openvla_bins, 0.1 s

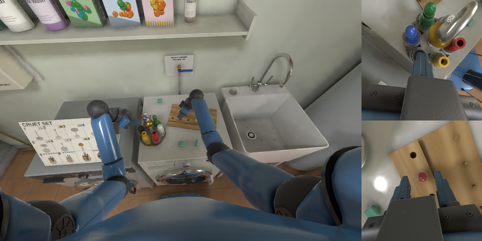R 2 -45 910, -37 37 85, 41 -75 51, 47. L -240 13 735, 40 26 88, 58 67 -46, 0. Base. Camera 813, 0 -56 -83

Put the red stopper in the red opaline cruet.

127 132 134 128 128 128 127 128 128 128 128 128 128 0 128 128 128
